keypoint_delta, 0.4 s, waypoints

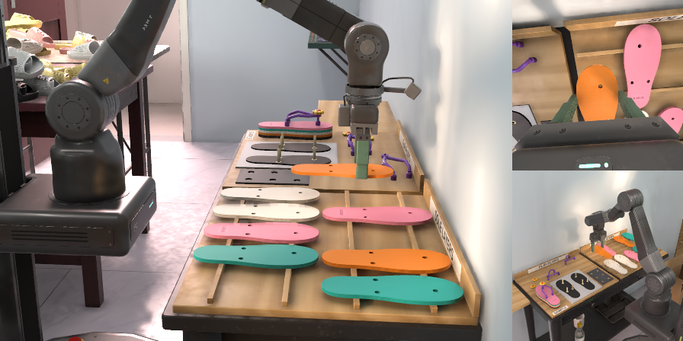R 193 376 1241, 0 100 0, -10 0 -100, 75. Base. Camera 459, 0 30 96, 100 1 0

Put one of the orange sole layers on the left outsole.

R469500646499499496500500508 B500500500
